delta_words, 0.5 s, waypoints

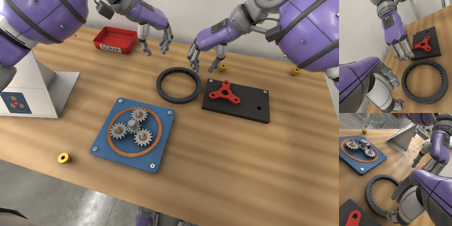R 104 336 353, 0 100 0, -99 0 13, 26, tips 15 27 124, 21 67 125, 4 68 125, -13 68 122. L -40 309 399, 0 100 0, -95 0 -30, 29, tips 15 -24 125, 21 -68 126, 4 -69 125, -12 -70 122. Base. Head 15 60. Camera 420, 0 86 50, 100 0 0

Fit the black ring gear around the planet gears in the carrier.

R left 5 down 27 away 14 ccw 18 open 1t500500500i500501500m500501500 L right 8 down 36 near 11 cw 32 close 4t500498500i500501500m500503499r500502500 B500500500
